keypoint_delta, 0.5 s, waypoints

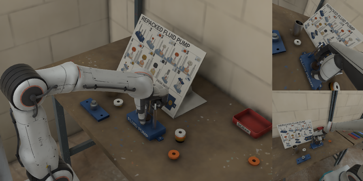R 39 1042 1222, 1 100 3, 34 -3 94, 53, tips 21 29 177, 34 104 178, 9 103 178, -14 57 94, -30 55 84. Base. Camera 1104, 0 60 80, 100 0 0

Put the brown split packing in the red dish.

R500505499503499510497499493t500505500i500496500m500495500r500500499l500500500 B500500500
